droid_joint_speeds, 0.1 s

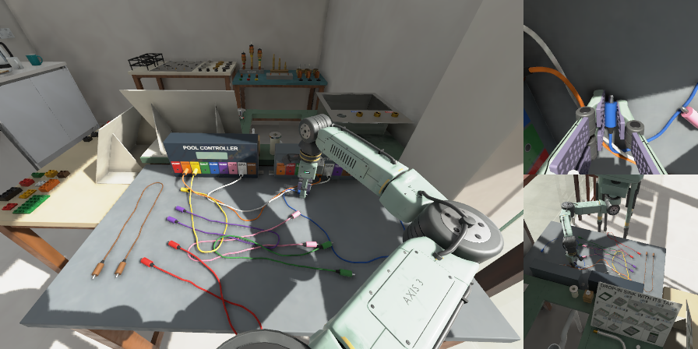R joints 60 96 -85 91 96 -94 136, 759 -135 18, 0 0 -100, -97 25 0, 13. Torso joints 595. Base. Camera 241 2 516, 78 2 -63, 2 -100 0

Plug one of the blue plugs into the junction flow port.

[0.12, 0.16, -0.11, -0.04, 0.16, 0.12, -0.16, 1.00, -0.002, 0.000, 0.000, 0.00]
